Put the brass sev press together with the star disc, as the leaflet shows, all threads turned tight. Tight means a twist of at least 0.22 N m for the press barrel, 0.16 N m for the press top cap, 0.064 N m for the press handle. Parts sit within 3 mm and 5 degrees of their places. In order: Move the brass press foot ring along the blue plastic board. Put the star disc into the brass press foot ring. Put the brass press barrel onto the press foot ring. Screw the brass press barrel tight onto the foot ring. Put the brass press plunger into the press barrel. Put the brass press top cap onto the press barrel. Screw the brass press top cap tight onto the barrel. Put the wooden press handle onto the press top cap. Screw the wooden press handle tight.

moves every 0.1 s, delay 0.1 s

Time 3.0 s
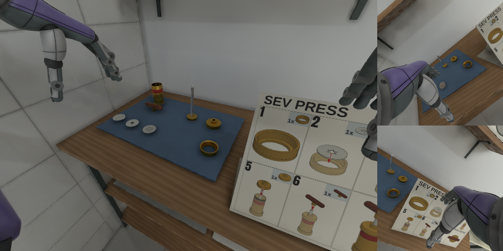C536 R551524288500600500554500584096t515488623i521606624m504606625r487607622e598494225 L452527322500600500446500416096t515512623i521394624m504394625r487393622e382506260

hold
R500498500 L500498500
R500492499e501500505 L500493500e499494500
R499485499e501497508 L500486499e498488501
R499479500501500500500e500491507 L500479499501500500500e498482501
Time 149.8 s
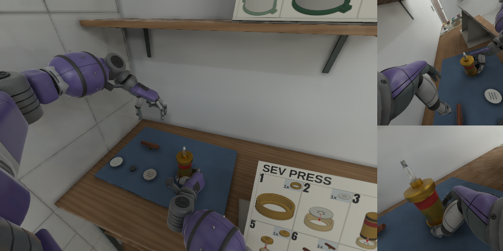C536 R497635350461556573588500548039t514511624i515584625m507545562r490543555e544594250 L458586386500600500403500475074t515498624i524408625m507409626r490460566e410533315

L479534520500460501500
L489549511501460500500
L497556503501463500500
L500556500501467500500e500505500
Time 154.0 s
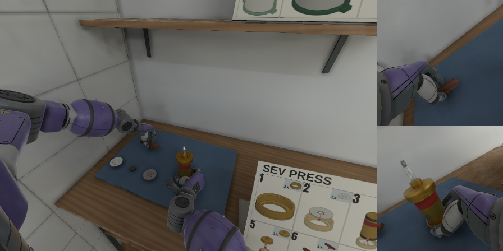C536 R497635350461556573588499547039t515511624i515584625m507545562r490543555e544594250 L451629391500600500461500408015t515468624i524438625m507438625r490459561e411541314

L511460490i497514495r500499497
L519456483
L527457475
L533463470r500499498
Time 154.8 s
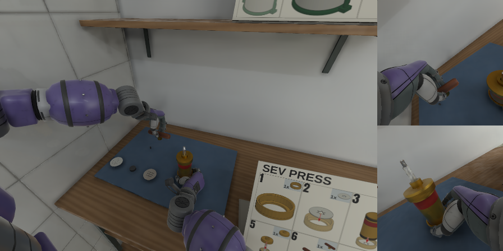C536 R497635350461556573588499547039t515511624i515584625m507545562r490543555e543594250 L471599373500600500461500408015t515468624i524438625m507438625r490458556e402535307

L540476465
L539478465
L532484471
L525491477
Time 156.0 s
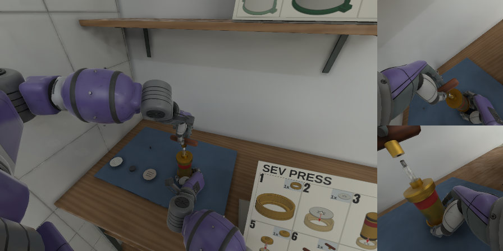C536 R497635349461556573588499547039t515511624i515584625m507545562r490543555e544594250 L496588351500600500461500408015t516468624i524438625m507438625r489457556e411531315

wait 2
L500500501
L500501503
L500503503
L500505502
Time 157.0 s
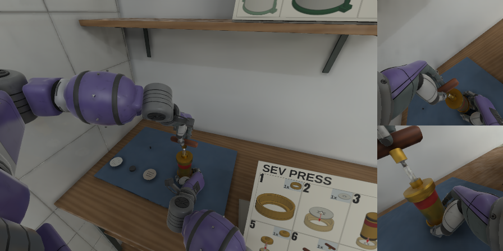C536 R497635349461556573588499547039t516511624i515584625m507545562r490543555e544594250 L495590352500600500461500408015t516468624i524438625m507438625r489457556e412532315

L500500500
hold
Lt505471488
L500500500500501500500
L500501500500503500500
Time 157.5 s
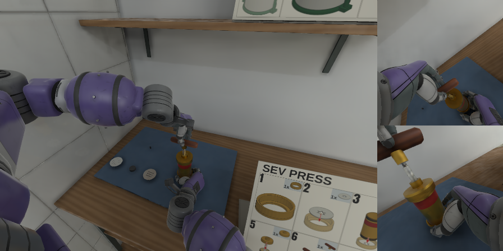C536 R497635349461556573588499547039t516511624i515584625m507545562r490543555e544594250 L496591352500600500461500408015t517469624i524438625m507438625r489457556e412532315

L500502500500506500500
L500502500500508500500
L500502500500518500500
L500502499500534501500
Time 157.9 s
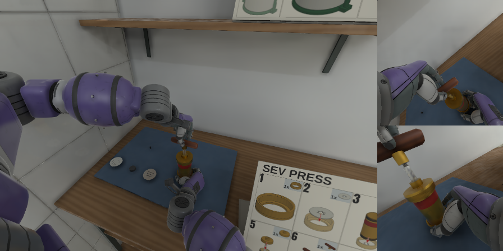C536 R497635350461556573588499547039t516511624i515584625m507545562r490543555e544594250 L496591352500600500452500412015t517469624i524437625m507439625r489457556e410532315

L500502499499546500500
L499502499499550500500
L499502500500550499500
L500503500500549499500
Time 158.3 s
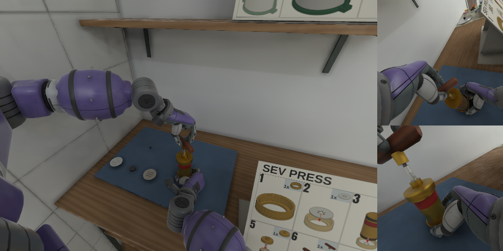C536 R497635350461556573588499547039t516511624i515584625m507545562r490543555e544594250 L496591351499600500409499460015t517469624i524437625m507439625r489457556e407533312

L500502500500550500500
L500502499500550500500
L500502499499550500500
L500502499499551500500t502471488m498514494
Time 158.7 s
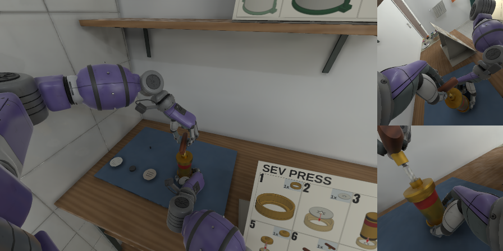C536 R497635349461556573588499547039t516511624i515584625m507545562r490543555e544594250 L496591352500600500407499537015t517469624i524437625m507439625r489457556e417534319

L500502499499551500500
L500502499500550500500
L500502499500550501500
L499502499500551501500
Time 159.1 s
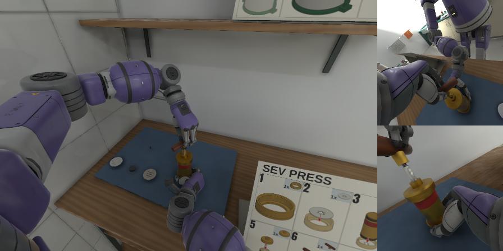C536 R497635349461556573588499547039t516511624i515584625m507545562r490543555e543594250 L496591351501600500455500589015t517469624i524437625m506439625r489457556e434536327

L499502499500548501500
L499502499500540501500
L499502499500527501500
L499502500500514501500t501471487m499513494
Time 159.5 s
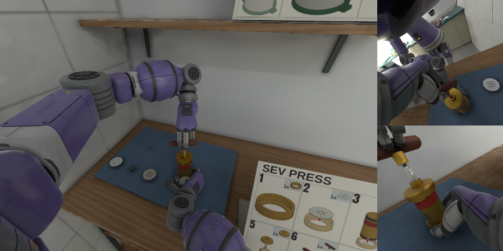C536 R497635349461556573588499547039t516511624i515584625m507545562r490543555e543594250 L496591351501600500510500599015t517469624i524437625m506439625r489457556e447537330

hold
hold
Rt500526496
L500500500500500500500
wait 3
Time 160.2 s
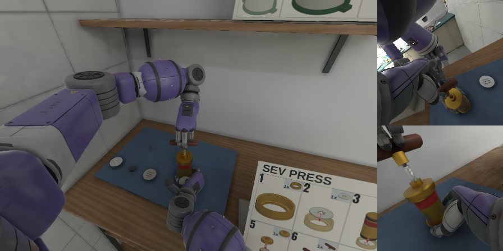C536 R497635349461556573588499547039t515511624i515584625m507545562r490543555e544594250 L495591351501600500514500599015t516469624i524437625m505439625r489457556e447537330

L500501500t501482494i499509498m500508497
L500502499500499501500t500497499i500502499m500501499
Lt500501500i500499500m500499500
L500501500t500501500i500498500m500499500
L500496500499501500500t500501500i500497500m500498500
L500490500t500501500i500497500m500497500
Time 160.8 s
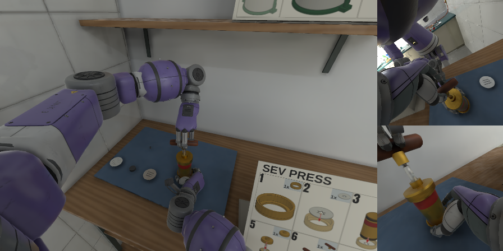C536 R497635350461556573588499547039t515511624i515584625m507545562r490543555e543594250 L496591351500600500513500599020t516471624i524436625m505438625r489457556e448537330

L500486500t500504500i500496500m500494500r500501503
L500488500r501503506e499491500
L500493500t499503500m501496500r501503507e500492500
Li500499500r500501506
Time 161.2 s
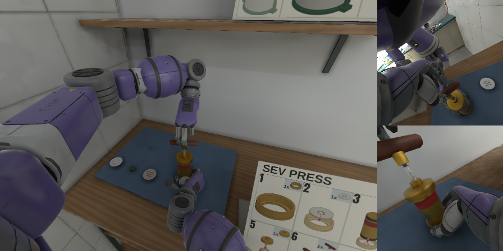C536 R497635349461556573588499547039t515511624i515584625m507545562r490543555e544594250 L496586351500600500514500599028t516475624i524432625m505432625r490459560e448534330

Lr500500504
Lr500500503
L500500502t500498500i500502500m500502500
L502500511t500496500i500504500m500504500
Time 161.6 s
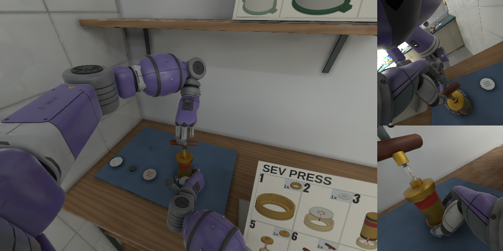C536 R497635350461556573588499547039t515511624i515584625m507545562r490543555e544594250 L496586351500600499514501599030t515476624i524431625m506431625r490460565e448534330

L503501521i500504500m500504500e522494502
L504502527500500501500t500497500i500505500m500504500e530494502
L504503527t500497500i500505500m500504500e533498501
L502510516t500497500i500505500m500504500e522505500
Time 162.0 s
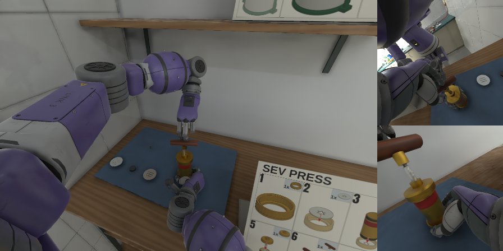C536 R497635350461556573588499547039t515511624i515584625m507545562r490543555e544594250 L497586359500600499514501599021t515472624i524435625m506435625r490460566e456532331

L502513505t500497500i500505500m500504500
L509512496501497500500t500497500i500505500m500504500
L519508490500494500500t500497500i500505500m500505500
L524503476500490500500t500497500i500505500m500505500
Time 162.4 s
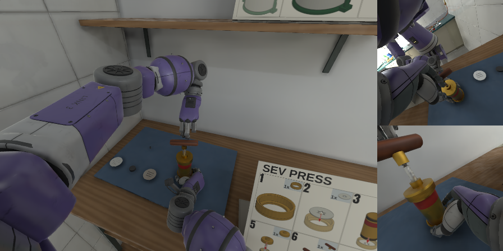C536 R497635349461556573588499547039t515511624i515584625m507545562r490543555e544594250 L500591361499600500511500599011t515468624i524443625m506441625r490460566e463535330

L522502461500488500500t500497500i500505500m500504500
L502499454500486500500t499497501i500505500m500504501e452497498
L481499456500485500500t499496500m500504500e440495493
L461499471500485499500t500495500
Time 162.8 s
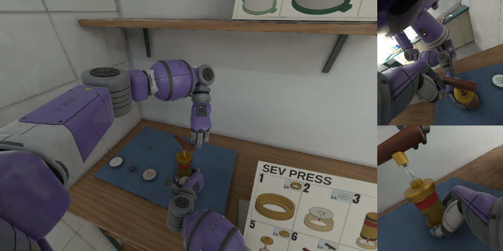C536 R497635349461556573588499548039t515511624i515584625m507545562r490543555e543594250 L504591346498600500494500600001t515464625i524449626m506447626r490460566e445534330

L453500491499486499500t500494500m500502500
L456500517499486500500t500495500
L469500536499486500500t501495498i499503499m500503499
L492501546499486500500t502485494i498508497m499508496r500500498
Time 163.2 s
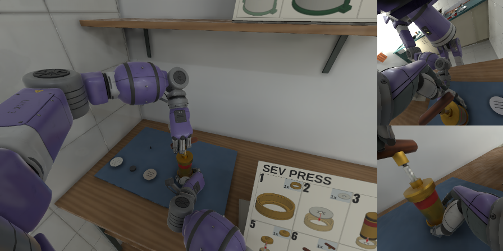C536 R497635350461556573588499547039t515511624i515584625m507545562r490543555e544594250 L487591346499600500473500596000t515459625i524449626m506449626r490460566e430535326

L514501544500486500500t503476489i496512495m499512493r500500497e535500512
L535500530501486501500t504471485i496514493m499514491e540499511
L546500511501486501500i496514493r500500497e532502507
L545501487501486500500t504473486m498513492r500500497
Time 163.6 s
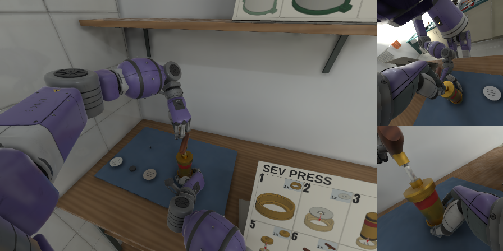C536 R497635350461556573588499547039t515511624i515584625m507545562r490543555e543594250 L495592361499600499454501589000t514456623i519449625m506451624r490460563e444536329

L535500468501486500500
L513499455501486499500r500500497
L490500453500486499500
L468499465500486499500t504478489i498513494m500511494r500499497
